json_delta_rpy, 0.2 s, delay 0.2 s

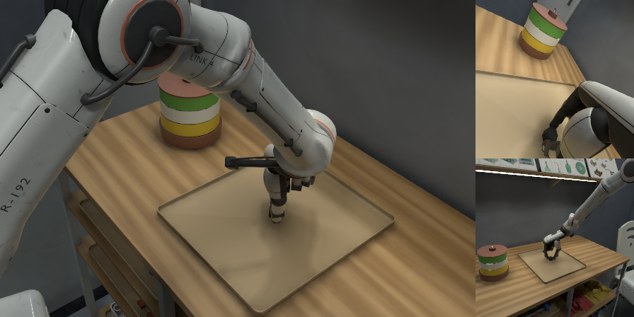R 643 316 775, 1 0 -100, 43 90 0, 13, tips 22 41 176, 22 86 178, 9 64 90, -14 60 80, -31 59 72. Camera 225 -346 1499, 35 71 -61, 91 -42 3

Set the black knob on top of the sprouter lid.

{"arm": {"position": {"x": -3.8, "y": 25.3, "z": 38.7}, "rotation": {"roll": 0.0, "pitch": 0.1, "yaw": -0.3}, "grip": 0.00}}
